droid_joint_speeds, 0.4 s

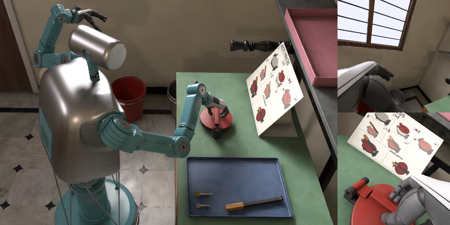R joints 63 9 -41 85 4 -95 70, 663 -117 819, 12 12 -99, 85 -53 4, 36, tips 15 21 124, 21 72 125, 4 72 126. L joints -21 55 105 141 93 -97 89, 319 444 1113, 67 -45 -59, -54 -84 3, 96, tips 15 12 123, 21 -106 124, 4 -106 125. Torso joints 189. Base. Camera -178 -1131 2115, 35 62 -71, 88 -48 1

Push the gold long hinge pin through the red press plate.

[0.11, -0.02, 0.05, 0.06, 0.04, -0.16, -0.06, 0.62, 0.000, 0.000, 0.000, 0.000, 0.000, 0.000, 0.000, 0.000, 0.000, 0.00, 0.00, 0.00, 0.00, 0.00, 0.00, 0.00, 0.00, 0.000, 0.000, 0.000, 0.000, 0.000, 0.000, 0.000, 0.000, 0.000, 0.000, 0.000, 0.000, 0.000]
